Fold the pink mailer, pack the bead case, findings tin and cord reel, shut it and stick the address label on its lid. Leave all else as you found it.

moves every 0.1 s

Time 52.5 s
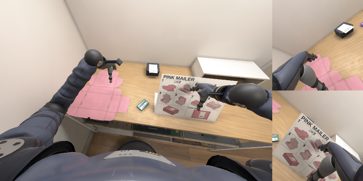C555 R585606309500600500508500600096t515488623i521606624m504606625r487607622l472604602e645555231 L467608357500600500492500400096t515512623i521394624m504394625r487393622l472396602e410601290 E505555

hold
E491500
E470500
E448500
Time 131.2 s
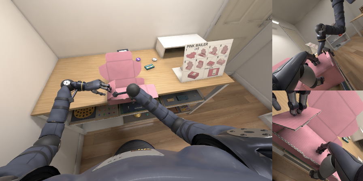C555 R498648336510599490483512598063t515507624i523584625m507587625r490540566l479539560e563626279 L456632337555583510418556485044t515483624i523425626m506424625r490460566l478461560e409616255 E490555

Ri501503501 L513519506500500503500
hold
Ri501503501 Li501501499m500499501
R502511498i501504500
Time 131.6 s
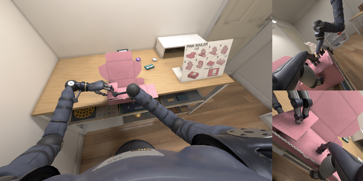C555 R498648336510599490483512598063t515507624i523585625m507587625r490540566l479539560e563626279 L458634338554584510418555486045t515483624i524423625m507424624r490460566l478461560e411617256 E490555

Li500502500m500499502
Li500501500
R502511498497500498500i502504501 Lm499498502
R503510498503497499500i502504501e515499498
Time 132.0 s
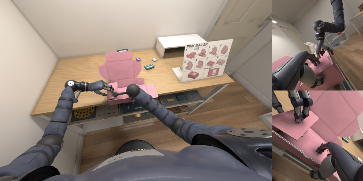C555 R499648336510599491483510598063t515507624i523585625m507587625r490540566l479539560e563626279 L458634338554583511418555486044t515483624i524424625m506424625r490460566l478461560e411617256 E490555

R504509497509492501500e527500494
R505507497512490502500e530501489
R505501497513489503500i501505500
R505491499513488504500 L501505501m500498502
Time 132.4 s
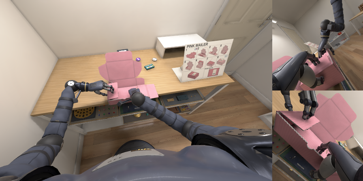C555 R500649335505599512468490594065t515507624i525589626m507587625r490540566l479539560e575626274 L458634337554583510418555486045t515483624i524424625m506422625r490460566l478461560e411617255 E490555

R505479499511487504500i499499500
R504464497507490503500i499497500 Lm500501501
R504453498503495502500
R509455507499499505500
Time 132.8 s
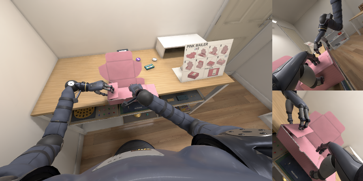C555 R502632335498598522458479588064t515508624i524587626m507587625r490540566l479539560e582624276 L458634337554583510418555485045t515483624i524424625m506422626r490460566l478461560e411617255 E490555

R515464517495500510500 Lm500502500
R521478526492500514500
R524490531491500516500 Lm500504500
R525496533490501516500
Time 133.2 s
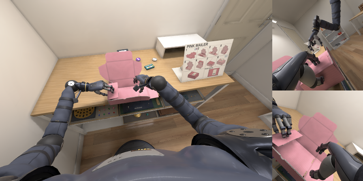C555 R510624345478597510462482591064t515508624i524587626m507587625r490540566l479539560e589619280 L458634337554583510418555485045t515483624i524424625m506422626r490460566l478461560e411617255 E490555

R525497533490501517500e523489502
R525496533491501517500 Lm500503500
R525496533491501517500 Lm500504499
R525497533491501517500
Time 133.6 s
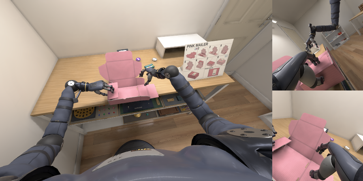C555 R519622357458591499467486593064t515508624i524587626m507587625r490540566l479539560e597615281 L458634337554583510418555485045t515483624i524424625m506422626r490460566l478461560e411617255 E490555

R525498532491501517500 Lm500504499
R525498532491501517500
R523498533491501517500 Lm500505499
R516502539492501515500
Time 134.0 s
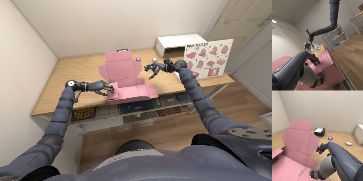C555 R530620373434574487472492596064t515508624i524587626m507587625r490540566l479539560e598611285 L458634337554584510418555485045t515483624i524424625m506422625r490460566l478461560e411617255 E490555

R507507544493501512500 Lm500505500
R493513545496501507500 Lm500505500
R479518541
R463517525500500500500
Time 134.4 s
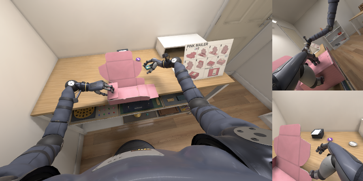C555 R525625391427566483473494596064t515508624i524587626m507587625r490540566l479539560e586607298 L458634337554583510418555485045t515483624i524424625m506422625r490460566l478461560e411617255 E490555

R456511506500500499500 Lm500506499
R471500489499499498500
R492489479
R504485475498498499500 Lm500507499
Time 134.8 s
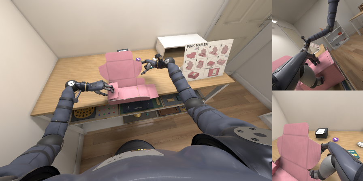C555 R515624386428567481471496596064t515508624i524587626m507587625r490540566l479539560e582609298 L458634337554583510418555485045t515483624i524424625m506422625r490460566l478461560e411617255 E490555

R506485475497497499500
R504485476497497499500 Lm500507499
R504486475497496499500i500499499
R505488474497496499500
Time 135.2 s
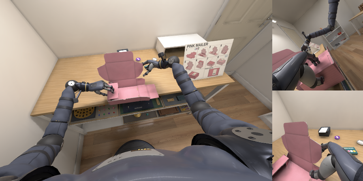C555 R518618374430567475467500594064t515508624i524587625m507587625r490540566l479539560e589610294 L458635337554584510418555485044t515483624i524424625m507425625r490460566l478461560e411617255 E490555

R505489473497496499500 Lm500505499
R505491473496495499500
R505492475496495499500 Lm500503500
R503496484 Lm499502500
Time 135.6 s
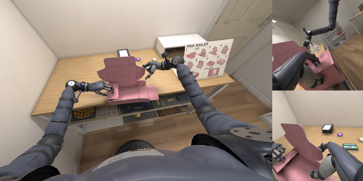C555 R520614364433567469462505592064t515508624i524587625m507587625r490540566l479539560e595610290 L458635337554584510418555485043t515483624i524424625m507426625r490460566l478461560e411617255 E490555

Lt500499501
Ri500499501 Lm499501500
hold
Lt500499500m500500499
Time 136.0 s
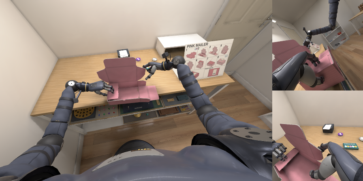C555 R520614363433567468461506592064t515508624i524586626m507587625r490540566l479539560e595610289 L458635337554584510418555485043t515483625i524424625m506426625r490460566l478461560e411617255 E490555

Lm500500499
hold
Lm500500501
R500500499 Lm500500501
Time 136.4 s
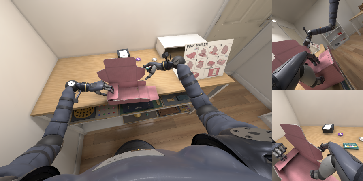C555 R520614363433567468461506592064t515508624i524586626m507587625r490540566l479539560e595610289 L458635337554584510418555485043t515482625i524424625m506425625r490460566l478461560e411617255 E490555

R501499499 Lt500500499
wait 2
Ri500499499
Lm500499500
L501501501500502502500t500496500i500505500m501500500
